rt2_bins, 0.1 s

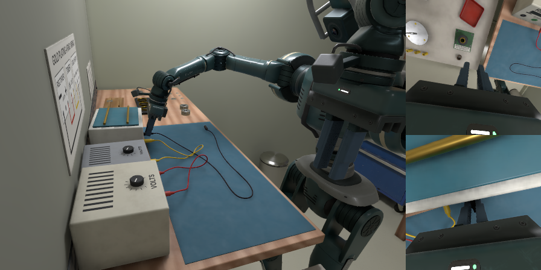R 577 -349 48, 30 -2 -96, -10 -100 -1, 12. L 417 339 275, 9 0 -100, 0 -100 0, 20. Base. Camera 702 568 453, -33 -85 -41, -94 34 5

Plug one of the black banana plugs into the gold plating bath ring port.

0 128 128 128 128 128 128 193 128 128 128 128 128 128 209 128 128 128
